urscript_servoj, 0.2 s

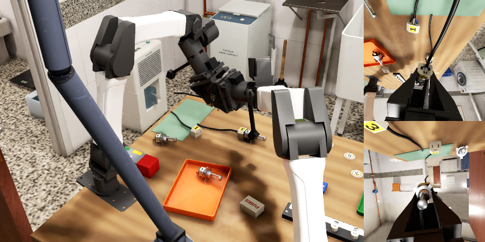R joints 45 36 81 -5 54 -22, 430 192 134, 11 94 -31, -99 7 -12, 31. L joints 3 14 87 69 59 -85, 432 229 135, 13 -52 -84, 99 2 14, 31. Camera -392 -417 779, 60 56 -57, 66 -75 -5
servoj([0.7822, 0.6349, 1.4170, -0.0803, 0.9352, -0.3774]) # right
rq_move(148) # right
servoj([0.0583, 0.2399, 1.5199, 1.1986, 1.0327, -1.4845]) # left
rq_move(148) # left

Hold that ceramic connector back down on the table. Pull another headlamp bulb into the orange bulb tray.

servoj([0.7819, 0.6355, 1.4052, -0.0619, 0.9293, -0.3799]) # right
rq_move(182) # right
servoj([0.0584, 0.2481, 1.5020, 1.2240, 1.0336, -1.5084]) # left
rq_move(182) # left
